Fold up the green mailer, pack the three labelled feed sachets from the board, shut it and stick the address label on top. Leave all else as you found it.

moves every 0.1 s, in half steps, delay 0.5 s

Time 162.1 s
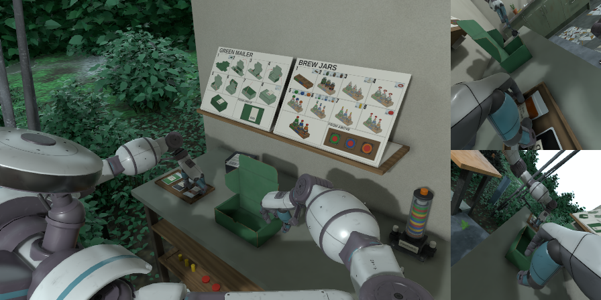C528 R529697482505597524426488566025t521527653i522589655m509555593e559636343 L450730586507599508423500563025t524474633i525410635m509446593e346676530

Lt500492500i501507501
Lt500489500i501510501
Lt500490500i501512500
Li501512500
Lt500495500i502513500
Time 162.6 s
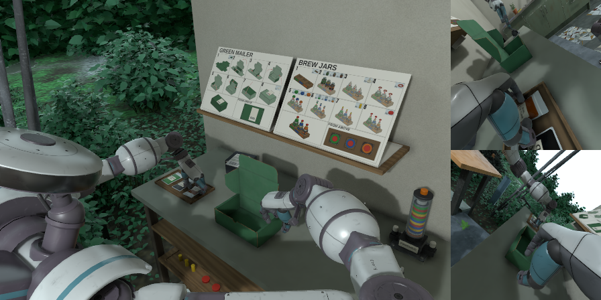C528 R529697482505597524426488566025t521527653i522589655m509555593e559636343 L450730586506599508423500563025t524474633i525410635m509446593e346676530

Lt500495500i501505500
Lt500495500i501505500
Lt500497500i500502500
Lt500504499i501505499m500500499
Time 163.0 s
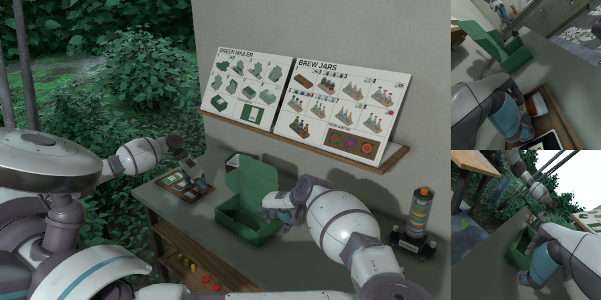C528 R529697482505597524426487566025t521527653i522589655m509555593e559636343 L451730586507599508423500563012t524464634i526417635m509446593e347676530

Lt500501498i501508498m500500496
Lt500498498i501509497
Lm500500496
Lt501496499i501505499m500500496
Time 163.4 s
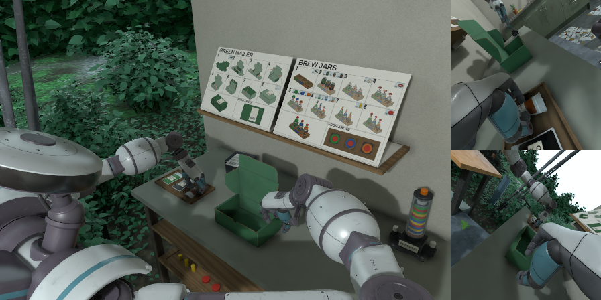C528 R529697482505597524426487566025t521527653i522589655m509555593e559636343 L450730586507599508423500563003t525458633i527424635m509446593e347676530

Lm500500496
L497504500t501497500i501504500m500500496
Lt500496499i500504499m500500496
Li500505499m500500496
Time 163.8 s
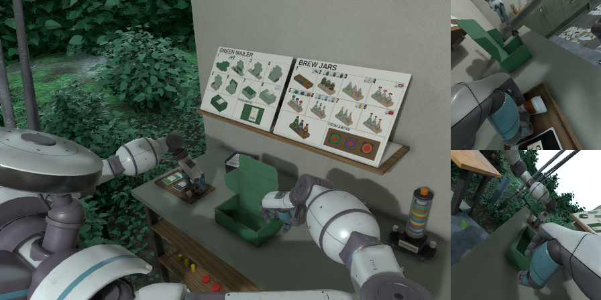C528 R529697482505597524426488566025t521527653i522589655m509555593e559636343 L450731586506599508423500563000t524459631i528431633m509446589e347676530

Lt500496499m500500496
Lm500499497
Lt500497500i501503500
Lt500499500i500502500m500499499
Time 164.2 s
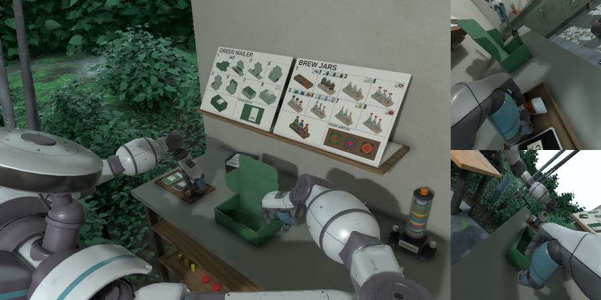C528 R529697482505597524426488566025t521527653i522589655m509555593e559636343 L450731586506599508423500563000t525457632i528432634m509446584e347676530

L499504502t500499500m500499501
Li500502500m500500503
Lt499500501i500501501m500501504
Lm500501505
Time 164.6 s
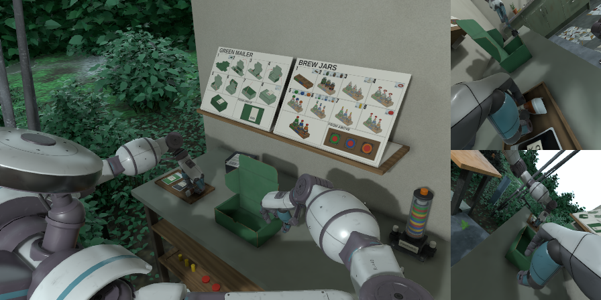C528 R529697482505597524426488566025t521527653i522589655m509555593e559636343 L450731586506599508423500563000t525456632i528433634m509445579e346676530

L499504502m500501505
Lm500500504
Lm500500504
hold
Lm500500502
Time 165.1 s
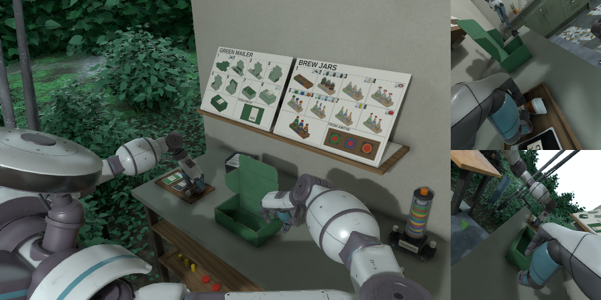C528 R529697482505597524426488566025t521527653i522589655m509555593e559636343 L450731586506599508423500563000t525457632i528433635m509445582e346676530

Lm500500502
hold
L499504502
L497490500
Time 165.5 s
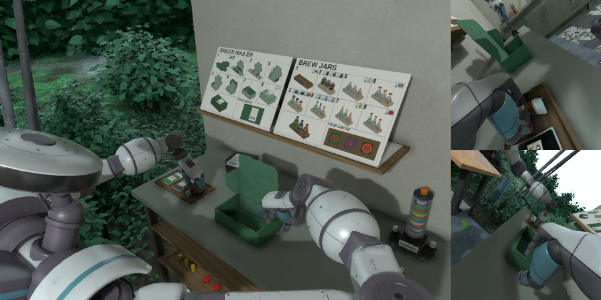C528 R529697482505597524426488566025t521527653i522589655m509555593e559636343 L450730586506599508423500563000t524457633i528433635m509446588e346676530

L497472497e491484505
L495442496m500500501e484472507
L492424494e482468509
L494440495
L500476497
L502498501
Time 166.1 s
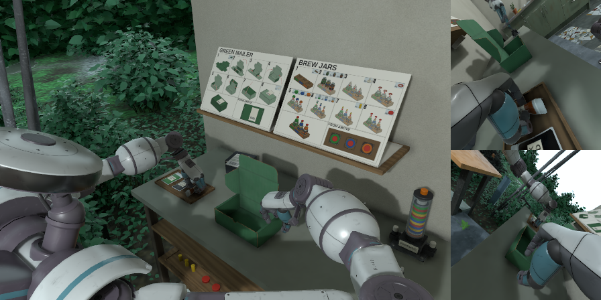C528 R529697482505597524426488566025t521527653i522589655m509555593e559636343 L450730586506599508423500563000t524458633i527433636m509446590e346675530

hold
hold
hold
hold
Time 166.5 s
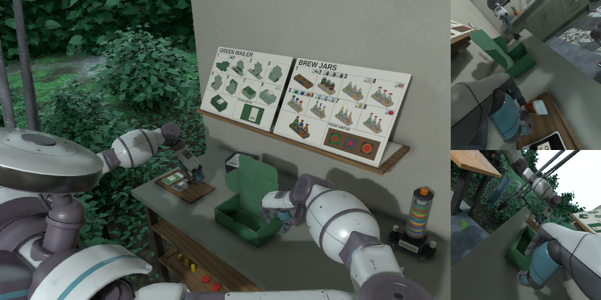C528 R529697482505597524426487566025t521527653i522589655m509555593e559636344 L449718585506599509423499563000t524458634i527433636m509446591e343670531

L498500499
L498500499
hold
hold
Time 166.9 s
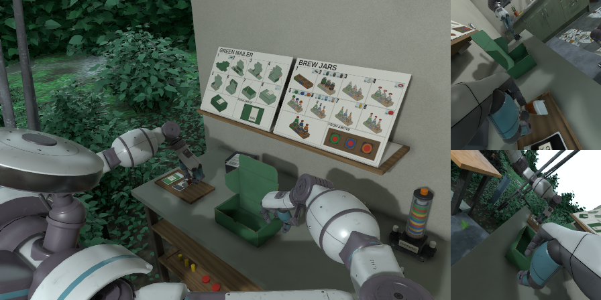C528 R529697482505597523426488566025t521527653i522589655m509555593e559636343 L449717585506599508423500563000t524458634i527433636m509446591e343670531

hold
hold
hold
hold
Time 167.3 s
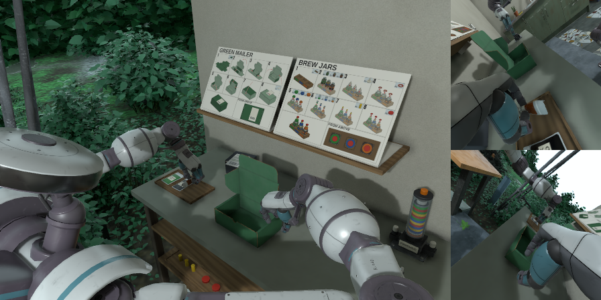C528 R529697482505597523426488566025t521527653i522589655m509555593e559636343 L449717585506599508423500563000t524458634i527433636m509446591e343670531

hold
hold
hold
hold
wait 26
